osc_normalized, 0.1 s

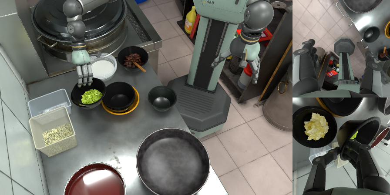R 679 -477 185, 53 25 -81, 43 75 51, 0, tips 0 -9 144, 23 10 147, 0 7 146, -23 10 147. L 559 123 388, 0 0 -100, 0 -100 0, 126, tips 0 76 145, 23 -74 147, 0 -74 147, -23 -74 147. Camera 1235 44 1067, -54 -21 -82, -36 93 0

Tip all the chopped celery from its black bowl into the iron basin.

[0.005, 0.004, -0.001, 0.000, 0.000, 0.000, 1.00, 0.000, 0.000, 0.000, 0.000, 0.000, 0.000, 0.000, 0.000, 0.000, 0.000, 0.000, 0.000, 0.000, 0.000, 0.000, 0.000, 0.000, 0.000, -1.00, 0.000, 0.000, 0.000, 0.000, 0.000, 0.000, 0.000, 0.000, 0.000, 0.000, 0.000, 0.000]
